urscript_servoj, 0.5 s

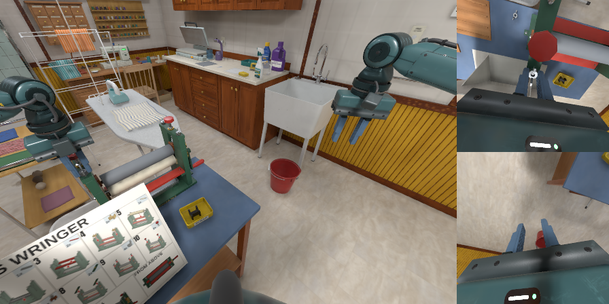R joints 105 51 -95 81 99 -99 46, 518 -320 353, 0 1 -100, 27 96 1, 34. L joints 103 66 -101 93 -85 91 70, 468 394 286, 0 1 -100, 69 -72 -1, 17. Torso joints 496. Base. Camera 116 -1 623, 79 -1 -62, -1 -100 0
servoj([1.8405, 0.8853, -1.6521, 1.4179, 1.7307, -1.7225, 0.8079]) # right
rq_move(177) # right
servoj([1.8001, 1.1580, -1.7573, 1.6150, -1.4838, 1.5952, 1.2135]) # left
rq_move(216) # left
set_torso([0.496])
set_base([0.000, 0.000, 0.0000])

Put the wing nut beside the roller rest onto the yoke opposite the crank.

servoj([1.8402, 0.8827, -1.6523, 1.4156, 1.7306, -1.7228, 0.8082]) # right
servoj([1.7888, 1.1631, -1.7566, 1.6139, -1.4870, 1.5802, 1.2109]) # left
rq_move(232) # left
